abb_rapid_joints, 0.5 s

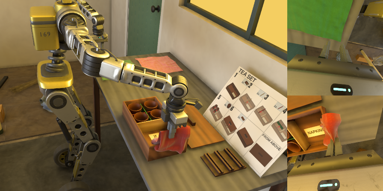R joints 92 88 -104 65 -85 79 -26, 334 -647 143, 0 0 -100, 4 -100 0, 3. L joints 88 83 -120 142 64 -71 -25, 241 284 86, 0 0 -100, -100 -4 0, 32. Torso joints 435. Base. Camera -58 -1337 803, 31 79 -53, 94 -32 7
T_ROB_R: MoveAbsJ [91.5,87.6,-103.6,65.1,-84.7,79.3,-25.5], vmax, fine, tool0;
T_ROB_R: g_MoveTo 2.7;
T_ROB_L: MoveAbsJ [87.9,83.4,-119.7,141.6,63.9,-71.1,-25.1], vmax, fine, tool0;
T_ROB_L: g_MoveTo 31.5;
Set_torso [434.6];
Set_base [0.0,0.0,0.0];

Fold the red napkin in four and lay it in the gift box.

T_ROB_R: MoveAbsJ [87.2,88.2,-105.6,70.6,-83.8,72.7,-20.9], vmax, fine, tool0;
T_ROB_R: g_MoveTo 0.8;
